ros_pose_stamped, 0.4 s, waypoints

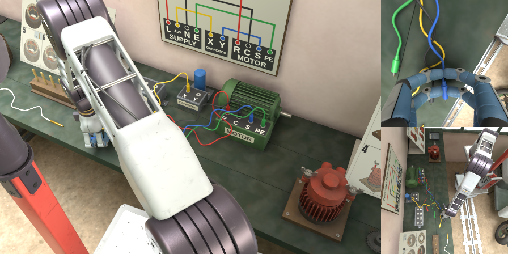R 570 485 17, 4 -3 -100, -95 -32 -3, 0, tips 18 -8 131, 18 5 131, -18 11 130, -18 -11 130. Base. Camera -11 -83 965, 59 26 -76, 37 -93 -2
pose: {position: {x: 0.5705, y: 0.4855, z: 0.0168}, orientation: {x: -0.811, y: 0.584, z: -0.025, w: 0.001}}
gripper: {position: 0.0000}
thumb: {thumb_x: 0.0181, thumb_y: -0.0077, thumb_z: 0.1306}
index: {index_x: 0.0184, index_y: 0.0046, index_z: 0.1312}
middle: {middle_x: -0.0184, middle_y: 0.0107, middle_z: 0.1295}
ring: {ring_x: -0.0184, ring_y: -0.0106, ring_z: 0.1300}
base: {forward: 0.0000, left: 0.0000, turn_left: 0.000}

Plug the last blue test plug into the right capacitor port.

pose: {position: {x: 0.6066, y: 0.4515, z: 0.0613}, orientation: {x: -0.852, y: 0.488, z: -0.189, w: 0.006}}
thumb: {thumb_x: 0.0182, thumb_y: 0.0053, thumb_z: 0.1217}
index: {index_x: 0.0184, index_y: -0.0153, index_z: 0.1163}
middle: {middle_x: -0.0184, middle_y: -0.0072, middle_z: 0.1186}
ring: {ring_x: -0.0184, ring_y: 0.0084, ring_z: 0.1181}
base: {forward: 0.0000, left: 0.0001, turn_left: 0.000}
